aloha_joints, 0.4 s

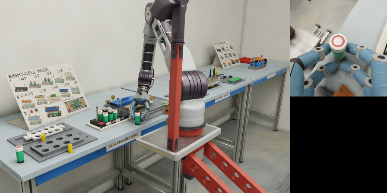R joints 25 42 123 28 59 -79, 582 -35 891, -36 61 -70, 86 50 -1, 21, tips 19 -18 146, 18 19 147, -18 11 145, -18 -12 145. Torso joints 450. Base. Camera -374 989 1430, 64 -72 -29, -74 -67 1
[0.432, 0.729, 2.144, 0.496, 1.021, -1.384, 0.17, 0.019, -0.018, 0.146, 0.018, 0.019, 0.147, -0.018, 0.011, 0.145, -0.018, -0.012, 0.145, 0.450, 0.000, 0.000, 0.000]

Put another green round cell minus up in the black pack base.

[0.433, 0.702, 2.149, 0.489, 1.040, -1.372, 0.03, 0.019, 0.013, 0.130, 0.018, -0.024, 0.122, -0.018, -0.023, 0.124, -0.018, 0.021, 0.125, 0.450, 0.000, 0.000, 0.000]
